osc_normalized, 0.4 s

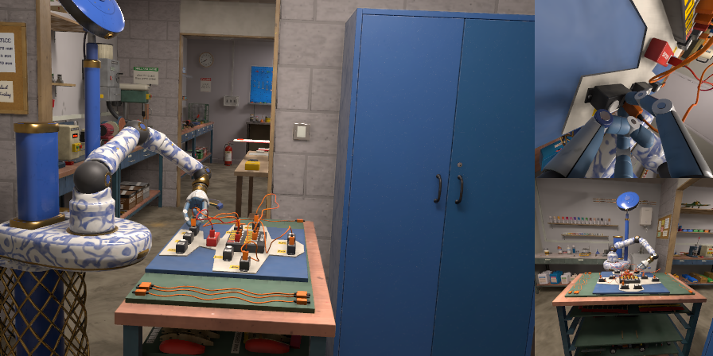R 241 351 72, 27 -72 -63, 7 -64 76, 22, tips 0 28 101, 13 3 147, -14 7 149. Base. Camera 1150 -1338 555, -34 93 -15, 93 35 4

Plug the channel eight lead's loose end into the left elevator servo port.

[0.004, -0.001, 0.034, 0.000, 0.000, 0.000, 0.91, 0.000, 0.000, 0.000, 0.000, 0.000, 0.000, 0.000, 0.000, 0.000, 0.000, 0.000, 0.000]
